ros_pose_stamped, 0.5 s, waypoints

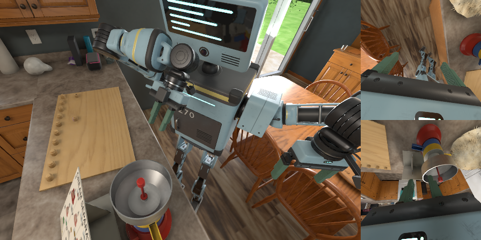R 361 -7 421, 55 -7 -83, 10 99 -2, 36. L 271 403 388, 0 0 -100, 49 -87 0, 110. Base. Camera 649 237 797, -63 -36 -69, -54 84 6
right_pose: {position: {x: 0.3613, y: -0.0074, z: 0.4209}, orientation: {x: 0.045, y: 0.956, z: -0.023, w: 0.290}}
right_gripper: {position: 0.0360}
left_pose: {position: {x: 0.2709, y: 0.4035, z: 0.3882}, orientation: {x: -0.968, y: -0.251, z: -0.002, w: 0.001}}
left_gripper: {position: 0.1100}
base: {forward: 0.0000, left: 0.0000, turn_left: 0.000}

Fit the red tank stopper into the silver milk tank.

right_pose: {position: {x: 0.3623, y: -0.0073, z: 0.4189}, orientation: {x: 0.045, y: 0.956, z: -0.024, w: 0.290}}
left_pose: {position: {x: 0.2711, y: 0.4035, z: 0.3879}, orientation: {x: -0.968, y: -0.251, z: -0.002, w: 0.001}}
base: {forward: -0.0001, left: -0.0001, turn_left: 0.000}
